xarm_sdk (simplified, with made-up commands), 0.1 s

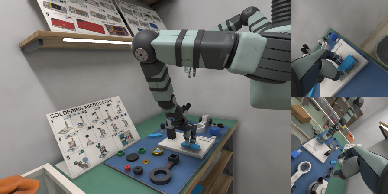R 470 -235 345, 0 0 -100, 9 100 0, 27, tips 13 12 104, 13 66 105, 5 36 62, -8 34 55. L 367 41 58, 0 0 -100, 1 100 0, 23, tips 13 -21 104, 20 -57 105, 5 -57 105, -9 -35 47. Base. Camera 41 677 420, 65 -74 -18, -76 -65 -11
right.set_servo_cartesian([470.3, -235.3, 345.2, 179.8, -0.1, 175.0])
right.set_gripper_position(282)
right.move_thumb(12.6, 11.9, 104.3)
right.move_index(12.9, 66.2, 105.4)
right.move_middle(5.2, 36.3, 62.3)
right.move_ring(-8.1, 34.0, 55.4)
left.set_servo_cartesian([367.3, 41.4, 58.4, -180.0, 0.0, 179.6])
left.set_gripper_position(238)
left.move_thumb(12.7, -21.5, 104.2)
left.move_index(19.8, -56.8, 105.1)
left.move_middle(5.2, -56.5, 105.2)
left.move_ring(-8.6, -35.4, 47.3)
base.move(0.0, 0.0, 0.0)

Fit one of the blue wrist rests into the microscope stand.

right.set_servo_cartesian([470.4, -235.2, 345.2, 179.8, -0.1, 175.0])
right.set_gripper_position(287)
right.move_thumb(12.7, 11.9, 104.3)
right.move_middle(5.2, 36.3, 62.4)
right.move_ring(-8.1, 33.9, 55.4)
left.set_servo_cartesian([366.5, 41.1, 50.7, -179.9, 0.5, 178.7])
left.set_gripper_position(81)
left.move_thumb(15.0, -43.0, 97.3)
left.move_index(18.5, -46.1, 102.2)
left.move_middle(4.4, -45.7, 101.2)
left.move_ring(-8.6, -35.4, 47.2)
base.move(0.1, 0.0, 0.0)
